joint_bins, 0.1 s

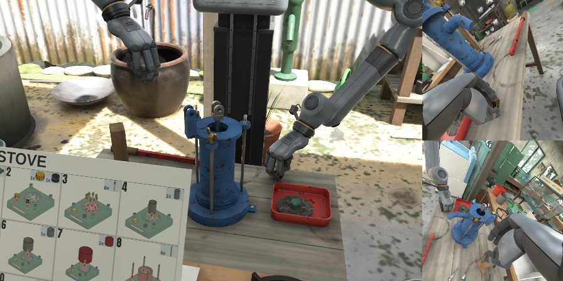R joints 31 91 -39 136 85 -44 1, 467 -185 340, -1 1 -100, 59 81 0, 23, tips 17 27 124, 25 67 125, 6 67 124, -13 41 66. L joints 28 65 -93 100 -38 -13 92, 359 159 17, 2 0 -100, -66 76 -2, 11, tips 17 -34 123, 25 -61 125, 6 -60 124, -13 -40 66. Torso joints 673. Base. Camera 1312 126 685, -85 -15 -51, -17 98 0

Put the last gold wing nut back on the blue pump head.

128 128 128 128 128 128 128 61 128 128 128 128 128 128 128 128 128 128 128 128 133 132 124 135 132 125 127 0 128 127 127 128 130 127 128 129 127 128 128 128 128 128 128 128
